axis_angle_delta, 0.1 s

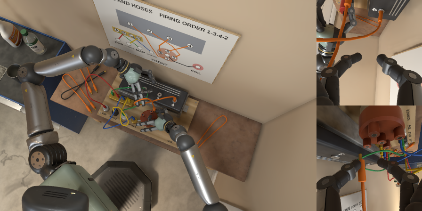R 539 126 171, 5 72 -69, -100 5 -1, 28, tips 0 -24 145, 23 103 129, 0 22 146, -23 102 129. L 597 204 326, 33 -69 -64, 89 46 -3, 25, tips 0 22 145, 23 -108 123, 0 -21 147, -23 -108 123. Base. Camera 349 -110 1309, 20 22 -96, 73 -68 0

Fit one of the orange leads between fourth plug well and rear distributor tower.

right position: 0.0 0.0 0.0; gripper: 2.8; thumb: 0.0 -0.1 0.0; index: 0.0 0.0 0.0; middle: 0.0 0.1 0.0; ring: 0.0 0.0 0.0
left position: 0.0 0.0 0.0; rotation: -0.05 0.80 -0.60 0.1; gripper: 2.5; thumb: 0.0 0.0 -0.1; index: 0.0 -0.4 -0.6; middle: 0.0 0.0 0.0; ring: 0.0 -0.3 -0.6
base: 0.0 0.0 0.0
